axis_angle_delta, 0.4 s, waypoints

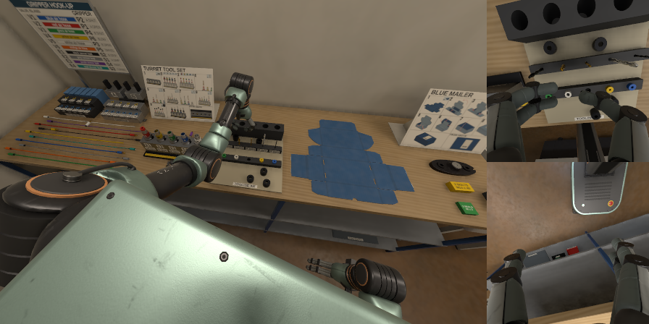R 226 -261 46, 1 0 -100, 1 100 0, 126, tips 0 -75 146, 12 74 147, -12 74 147. L 623 267 171, 3 4 -100, 7 -100 -4, 28, tips 0 24 130, 12 -22 131, -12 -22 131. Base. Head 24 57. Camera 118 25 737, 50 23 -84, 41 -91 0

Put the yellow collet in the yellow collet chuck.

right position: 0.0 0.1 0.0; rotation: -1.00 0.03 0.04 0.2; thumb: 0.0 0.0 0.0; index: 0.0 0.0 0.0; middle: 0.0 0.0 0.0
left position: 0.0 0.1 0.0; rotation: -0.54 -0.45 0.71 0.4; gripper: 2.8; thumb: 0.0 0.0 0.0; index: 0.0 0.0 0.0; middle: 0.0 0.0 0.0
base: -0.8 -2.9 -5.3
head: -0.1 0.0
